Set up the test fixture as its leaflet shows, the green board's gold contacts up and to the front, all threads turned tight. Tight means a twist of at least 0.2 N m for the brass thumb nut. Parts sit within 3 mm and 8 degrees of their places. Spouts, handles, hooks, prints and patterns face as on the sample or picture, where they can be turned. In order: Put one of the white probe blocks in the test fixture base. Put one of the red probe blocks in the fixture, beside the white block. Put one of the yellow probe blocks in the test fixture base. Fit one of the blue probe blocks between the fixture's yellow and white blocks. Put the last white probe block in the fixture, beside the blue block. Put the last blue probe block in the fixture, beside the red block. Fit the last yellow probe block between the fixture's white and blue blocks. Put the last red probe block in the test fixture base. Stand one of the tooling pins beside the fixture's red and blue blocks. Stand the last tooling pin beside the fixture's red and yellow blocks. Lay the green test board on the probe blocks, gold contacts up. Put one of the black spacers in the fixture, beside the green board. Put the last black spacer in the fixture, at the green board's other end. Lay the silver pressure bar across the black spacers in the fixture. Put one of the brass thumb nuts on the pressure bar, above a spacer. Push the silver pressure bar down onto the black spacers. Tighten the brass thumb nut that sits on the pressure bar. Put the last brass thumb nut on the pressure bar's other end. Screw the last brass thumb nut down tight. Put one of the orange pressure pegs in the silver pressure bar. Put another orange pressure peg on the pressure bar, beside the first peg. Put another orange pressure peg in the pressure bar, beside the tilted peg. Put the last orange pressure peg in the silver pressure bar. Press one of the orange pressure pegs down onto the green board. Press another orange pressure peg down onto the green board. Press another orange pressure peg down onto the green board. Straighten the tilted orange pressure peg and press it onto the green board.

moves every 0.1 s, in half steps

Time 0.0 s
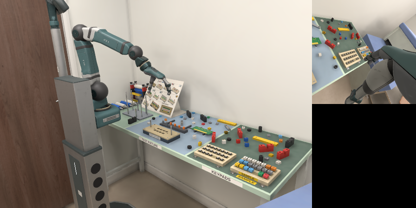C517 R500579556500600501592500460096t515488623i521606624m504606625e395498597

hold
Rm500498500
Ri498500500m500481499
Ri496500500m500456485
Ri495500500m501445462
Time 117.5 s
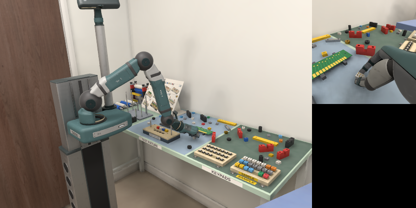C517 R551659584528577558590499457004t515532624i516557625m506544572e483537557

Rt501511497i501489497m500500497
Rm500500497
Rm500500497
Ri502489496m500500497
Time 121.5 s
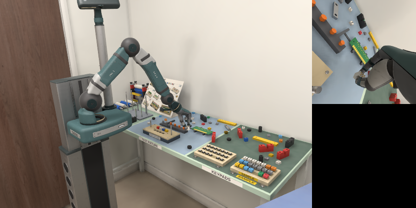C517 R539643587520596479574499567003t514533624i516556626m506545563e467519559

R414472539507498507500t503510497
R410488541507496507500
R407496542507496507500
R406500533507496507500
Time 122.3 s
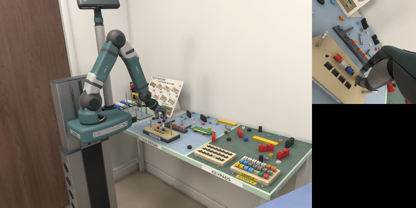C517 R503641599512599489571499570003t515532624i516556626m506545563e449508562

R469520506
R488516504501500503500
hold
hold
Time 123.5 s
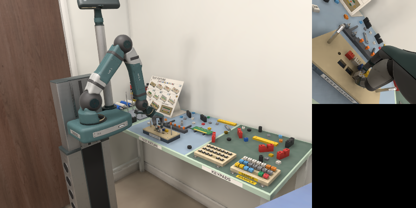C517 R499652600513599495573494568003t515532624i516556626m506545563e457515569

R500512500
hold
R500502500
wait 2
Rt502505499i501495498
Rt501500500i500499500
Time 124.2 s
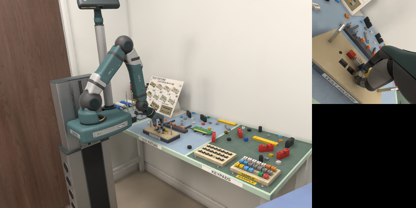C517 R499653600513599495573494568003t515532624i516557626m506545563e458516569

Rt500498500i500502500
Rt500496500i500503500
hold
hold
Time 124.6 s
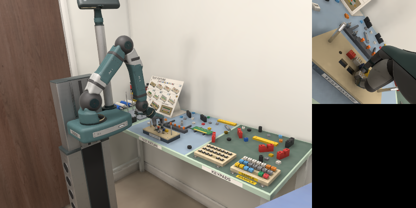C517 R499653600514599495573494568006t515531623i516560626m506545563e458516569

hold
Rt500497501i499501500
Rt500496501
R498500499
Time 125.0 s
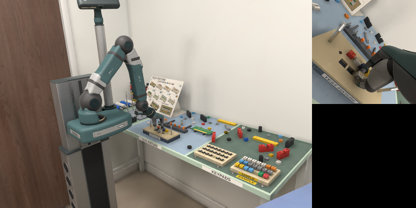C517 R499653600514599495573494568007t515530623i516560626m506545563e458516569

R497492498
R497478498t500496501
R504456493503504499500t501501500i500503500m500499503
R515436481504510501500t501504500
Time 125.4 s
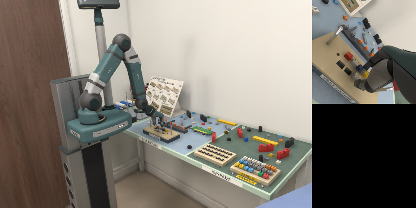C517 R499648599514599495573493568011t515527624i515561626m507545563e454513566

R526434464506520502500m500499507
R537446448508528503500t500502500m500500505
R544460438511534502500m500500503
R544472431512536503500m500500502
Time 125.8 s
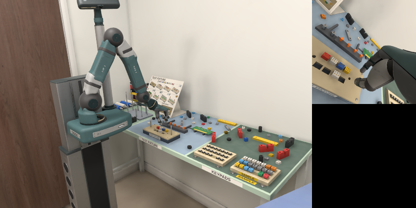C517 R506637590511599499585491552008t515530624i516563626m507544570e447506556

R537482426511536502500m500500502
R532490423511536502500m500500502
R532496420512536501500m500500502
R530500419512536501500m500500502
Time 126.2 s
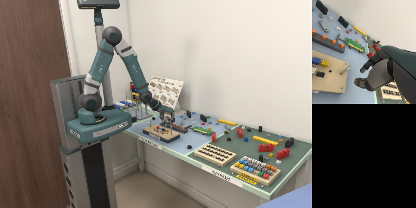C517 R513634575510599506596489527008t515530624i516563626m507544572e447504550

R527502417510534499500
R527500417511534498500m500500502
R527500417511536498500
R527500417513536499500
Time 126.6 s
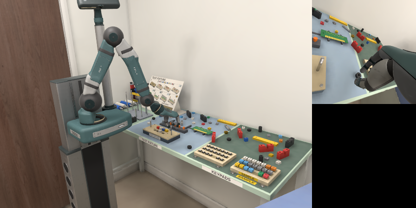C517 R519634559513598512599487500008t515530624i516563626m507544574e450505544

R525500416511536498500
R526500414512536496500
R522500413512536496500
R517500413512534496500
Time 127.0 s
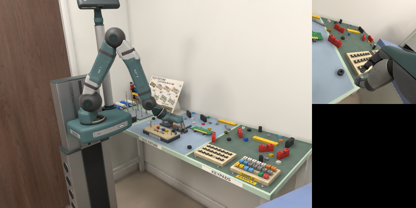C517 R524634542518597518595487473008t515530624i516563626m507544574e452506538

R511500411512534496500
R503502408512536496500
R493502409512536493500
R486500409512534493500
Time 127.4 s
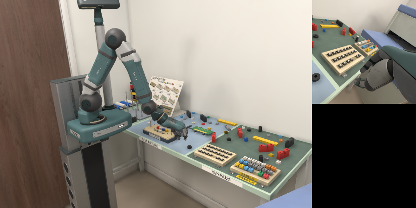C517 R526634524527594522585488448008t515530624i516563626m507544574e454507531

R482500408511534495500
R479500409512534493500
R479502409510536492500
R480502407510534492500
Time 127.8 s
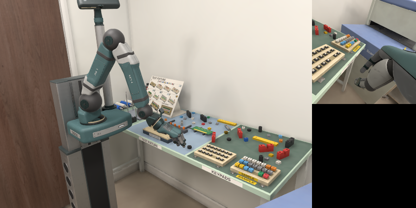C517 R522634506537590522568490428008t515530624i516563626m507544574e453508523

R478502406510534492500
R478500406511536491500
R477500405511536491500
R475504407509534489500
